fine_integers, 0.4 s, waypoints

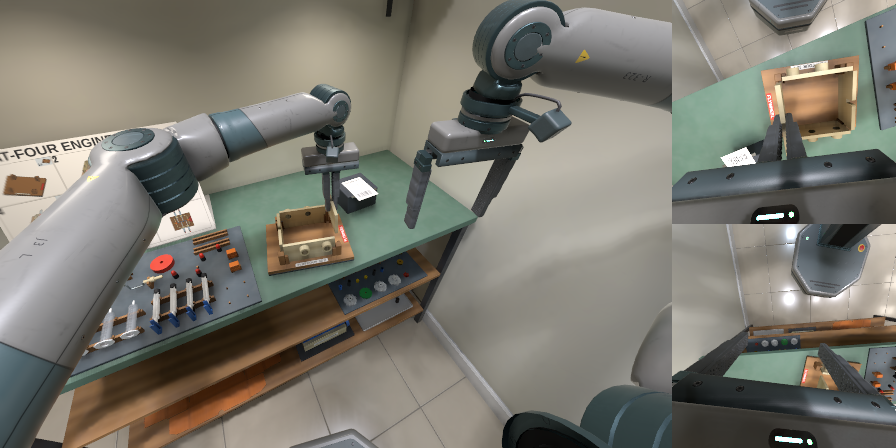R 431 -296 273, 0 0 -100, 0 100 0, 128. L 664 -131 140, 0 0 -100, 0 100 0, 7. Base. Head -13 43. Camera 136 -22 577, 71 -17 -69, -23 -97 0
43075,-29626,27270,2,-31397,-28,12800,66403,-13127,14026,47,31412,-30,734,0,0,0,-2301,7510

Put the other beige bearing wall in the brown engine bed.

43082,-29629,27261,-1,-31405,-13,12800,66390,-13305,12460,181,31435,12,35,-37,24,-2,-2301,7510
